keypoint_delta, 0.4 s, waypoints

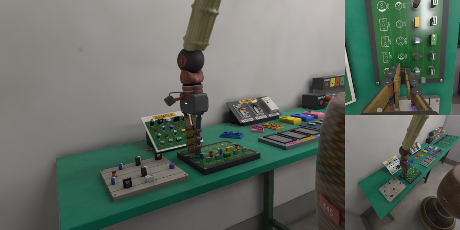R 57 266 741, 1 100 0, 44 -1 -90, 9. Base. Camera 1111, -1 20 98, 100 7 0

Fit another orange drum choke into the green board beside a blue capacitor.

R501507499502499497497499505 B500500500
